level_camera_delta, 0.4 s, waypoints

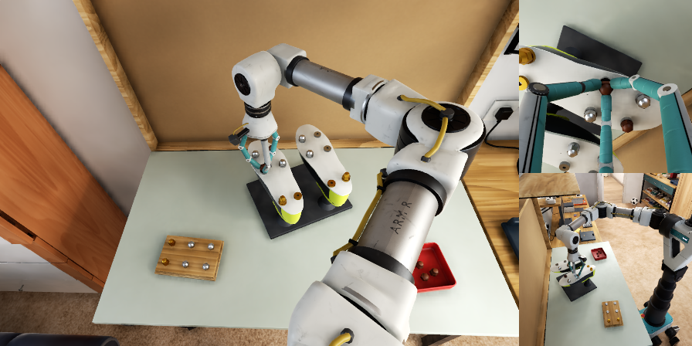R -36 663 540, 0 100 0, -27 0 96, 13, tips 0 -12 199, 12 6 199, -10 7 199. Camera 852, -6 79 61, 100 7 0

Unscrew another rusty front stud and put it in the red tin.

R509486495500507500487t500506498i487495495m511494496
